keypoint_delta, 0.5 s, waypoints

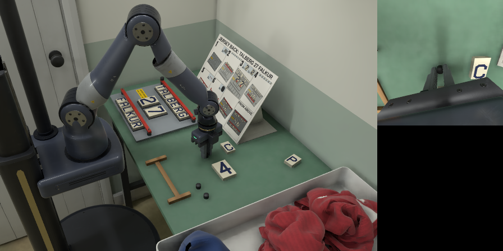R 65 909 1007, 0 100 1, 76 -1 66, 17. Base. Camera 925, 0 61 79, 100 0 0

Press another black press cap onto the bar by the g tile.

R496450520505501506493501495 B500500500
